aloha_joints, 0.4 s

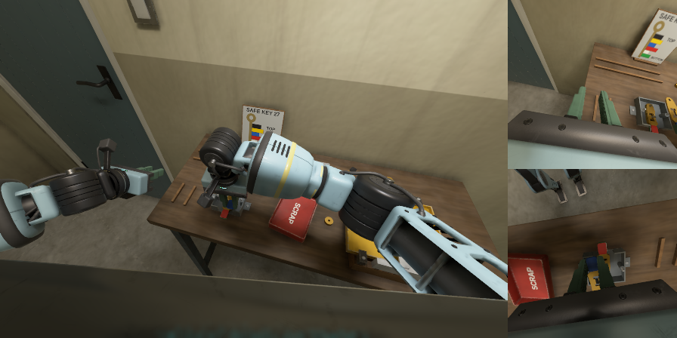R joints 76 -5 -76 78 -119 99 84, 414 95 927, -1 0 -100, 12 99 -1, 19. L joints 50 76 -61 128 21 -45 -117, 473 322 978, 78 -15 -60, -19 -98 -1, 26. Torso joints 499. Base. Camera 116 6 1421, 66 5 -75, 7 -100 0
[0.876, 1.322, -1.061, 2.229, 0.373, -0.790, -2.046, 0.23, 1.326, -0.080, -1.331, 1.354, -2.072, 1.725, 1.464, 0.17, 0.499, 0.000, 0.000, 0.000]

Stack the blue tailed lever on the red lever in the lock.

[0.875, 1.323, -1.061, 2.229, 0.372, -0.788, -2.046, 0.23, 1.291, -0.163, -1.367, 1.222, -2.125, 1.658, 1.519, 0.00, 0.499, 0.000, 0.000, 0.000]
